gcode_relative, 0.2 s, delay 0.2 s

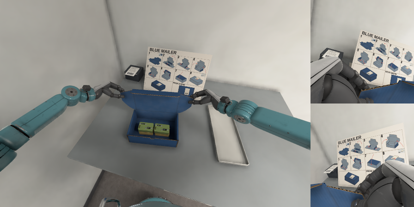R 544 -175 196, 18 85 -50, 98 -20 0, 4, tips 16 37 125, 21 56 126, 4 56 126. L 585 168 197, -3 -87 -50, -100 3 0, 8, tips 15 -34 124, 21 -56 125, 4 -57 125. Base. Head 0 48. Camera 121 0 645, 67 0 -75, 0 -100 0

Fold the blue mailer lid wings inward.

T1 G91 G1 X0.0 Y0.0 Z0.0 A0.0 B0.0 C0.0 S0.3
T1 M100 (thumb) -0.1 4.9 -3.4
T1 M100 (index) -0.9 -0.8 -2.5
T1 M100 (middle) -0.1 1.5 -2.2
T2 G91 G1 X0.0 Y0.0 Z0.0 A0.0 B0.0 C0.0 S0.0
T2 M100 (thumb) 0.1 -3.1 0.1
T2 M100 (index) 0.0 1.2 0.0
T2 M100 (middle) 0.0 1.5 0.1
